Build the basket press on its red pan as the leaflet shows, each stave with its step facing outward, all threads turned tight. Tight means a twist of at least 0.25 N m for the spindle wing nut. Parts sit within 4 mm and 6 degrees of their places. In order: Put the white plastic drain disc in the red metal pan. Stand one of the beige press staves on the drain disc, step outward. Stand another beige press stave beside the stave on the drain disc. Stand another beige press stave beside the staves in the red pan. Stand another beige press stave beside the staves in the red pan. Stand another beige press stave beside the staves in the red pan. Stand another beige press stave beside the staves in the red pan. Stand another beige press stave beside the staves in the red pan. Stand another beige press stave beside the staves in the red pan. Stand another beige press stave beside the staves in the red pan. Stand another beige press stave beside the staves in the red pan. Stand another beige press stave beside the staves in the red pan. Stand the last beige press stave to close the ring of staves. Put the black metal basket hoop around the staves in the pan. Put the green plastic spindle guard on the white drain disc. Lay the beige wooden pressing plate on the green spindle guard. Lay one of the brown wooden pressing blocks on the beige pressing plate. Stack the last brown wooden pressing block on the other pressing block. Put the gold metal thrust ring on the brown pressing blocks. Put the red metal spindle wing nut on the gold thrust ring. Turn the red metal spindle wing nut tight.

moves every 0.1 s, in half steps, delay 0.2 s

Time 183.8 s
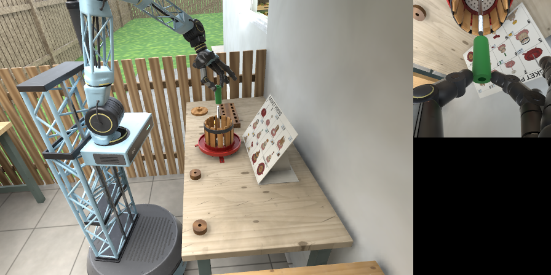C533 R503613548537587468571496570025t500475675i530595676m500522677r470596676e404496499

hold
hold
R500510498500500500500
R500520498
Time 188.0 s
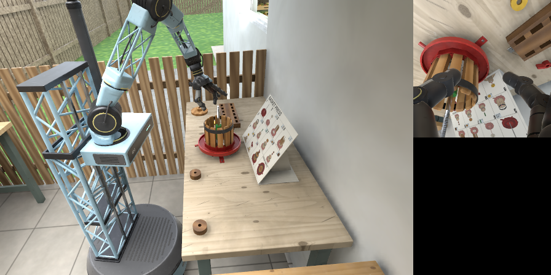C533 R490657590528594480568496574067t500454675i530621660m500544678r470621660e445515518

R467542611512492512500i500501499e546554553
R467542611512492512500i500501499r500503497e546560553
R469542611512494512500
R469540613512494512500
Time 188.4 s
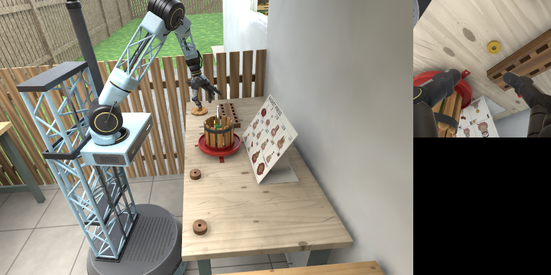C533 R482666615519597488564496576067t500454675i530623658m500544678r470625657e455526530

R467540613512494514500
R469540611512494514500e532570557
R471540607512494512500e528570555
R475534589510494510500e517558547
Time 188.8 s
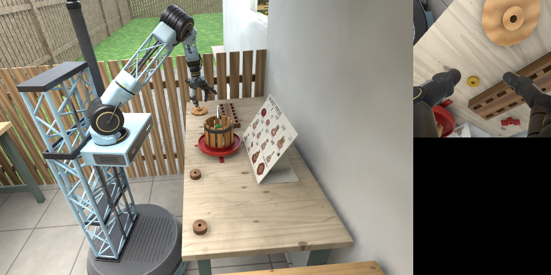C533 R475674639510599496562497579067t500454675i530623658m500544678r470625657e462540544

R480524569508496508500e509546536
R487516544506498504500e507530522
R495510526506498502500
R498504512
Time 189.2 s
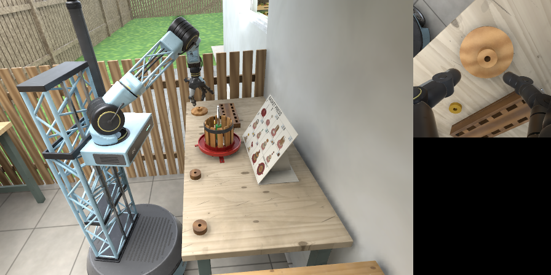C533 R470681657503600502559497581067t500454675i530623658m500544678r470625656e466553555

hold
hold
hold
R500512500t500503500m500497500
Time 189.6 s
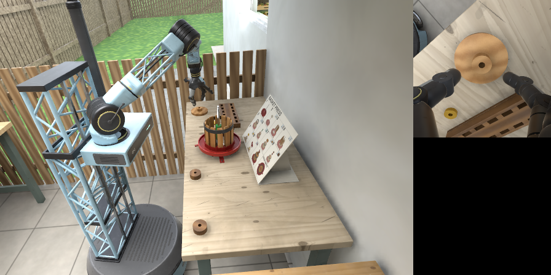C533 R470682660503600504558495581067t500454675i530623658m500544678r470625656e467556556

R500528500t500505500m500495500
R502548502
R504558502t500505500m500495500
R502550502t500505500m500495500
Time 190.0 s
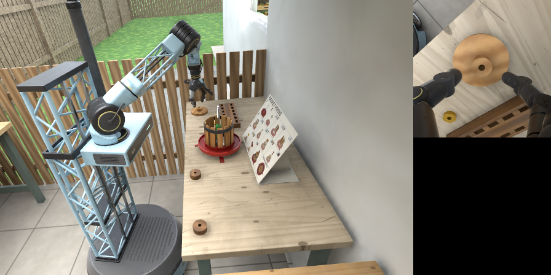C533 R470686660503600504558495581062t500456676i530623658m500541678r470625656e467557557

R502532500m500495500
R502514498t500505500m500495500
Rt500505500m500495500
Rm500495500
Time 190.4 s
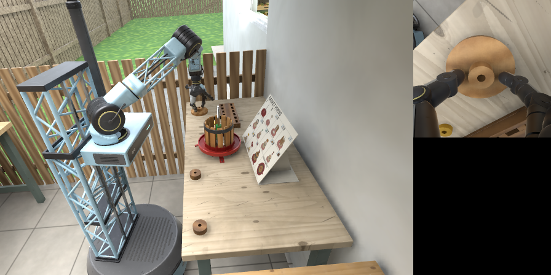C533 R470695660503600504558496581051t500461676i530623658m500535678r470625656e469563561

Rt500505500m500495500
Rt500505500m500495500
Rm500495500
Rt500504500m500496500
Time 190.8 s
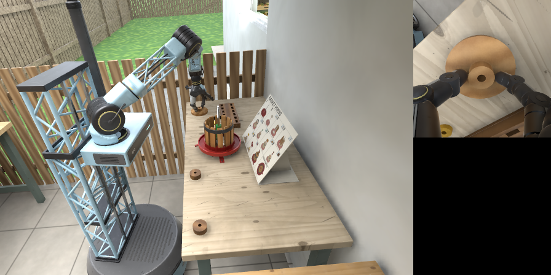C533 R470695660503600504558495581042t500466676i530623658m500530678r470625656e469563561

Rt500499500m500499500
Rt500505499i500500499m500493498r500498502
Rt500510497i500497503m500484495r500493506
Rt500515495i500493506m500478492
Rt500514496i500492506r500492506
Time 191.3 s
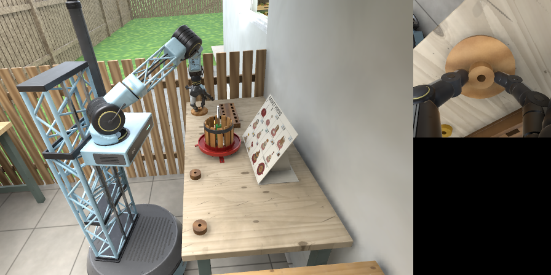C533 R470695660503600504558495581035t500468676i530621661m500526678r470623658e469563561

R500494498t500515496i500491507m500479493r500492506
R502474492i500493505r500492506
R505450480t500514496i500493505r500492505e503470470
R514430450i500496502r500492505
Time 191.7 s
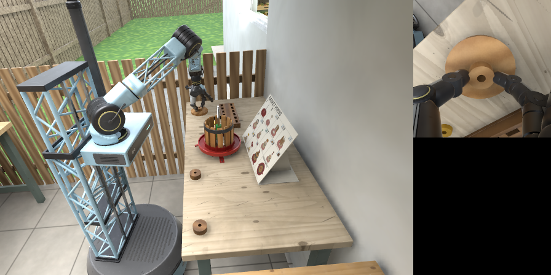C533 R470695660503600504558495581034t500469675i530613667m500526677r470615665e468563561

R524420421i500497502r500492505
R527414403i500498501r500492505
R531418397i500495503r500492505e499428398
R531422395i500496502r500493504e497434396
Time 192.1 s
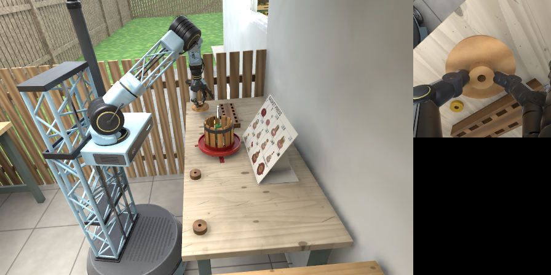C533 R475678645503600505558494581033t500469675i530607671m500526678r470604672e468547544

R533424393e489436396
R531424391i500497501e481438397
R533428391i500496502
R533428393
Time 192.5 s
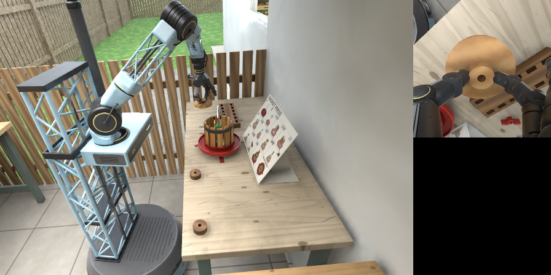C533 R480663625504600505558494581033t500469675i530603673m500526678r470598675e467535527

R531430395i500495502r500499500
R529432399e461456411
R529434403e461462415
R529438407i500498501r500498501
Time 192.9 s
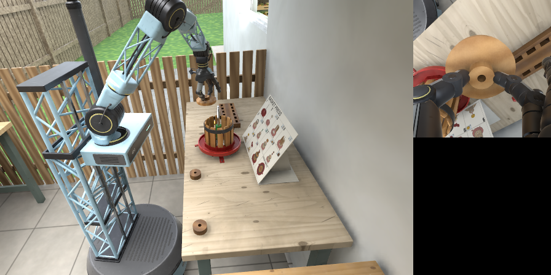C533 R488646600503600505558494581033t500469675i530597675m500526678r470596676e457520500

R527440409
R525442413
R525444413
R525446413e439470456
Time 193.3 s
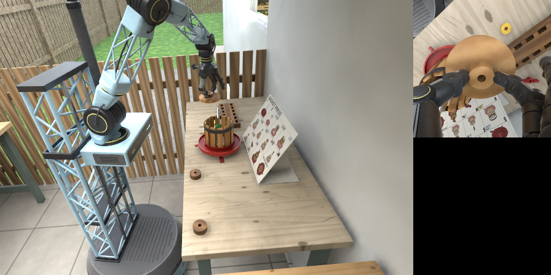C533 R493635583503600504558495581033t500469675i530595676m500526678r470595676e449514488

R527452409e419462482
R529458403e402456509
R529468403e409460523
R525496417e448478516
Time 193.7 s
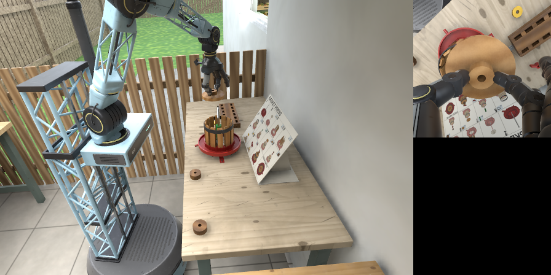C533 R498625564503600504558495581033t500469675i530595676m500526678r470595677e434507479

R518522439
R511532468
R504524488
hold
